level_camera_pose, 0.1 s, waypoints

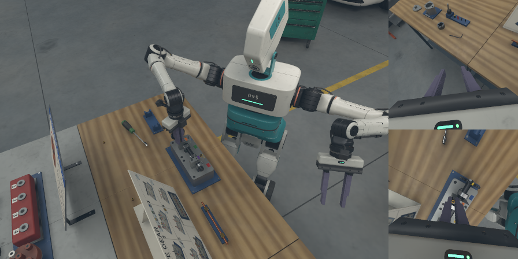R -112 895 761, 0 100 0, 66 0 75, 10. L 440 833 409, -6 82 -57, -96 10 25, 50. Base. Camera 1025, -4 73 68, 100 5 0
R472724440500600500566500575010 L610708352494582443404510525050 B500500500

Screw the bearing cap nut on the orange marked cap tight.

R472724441500600501566499575025
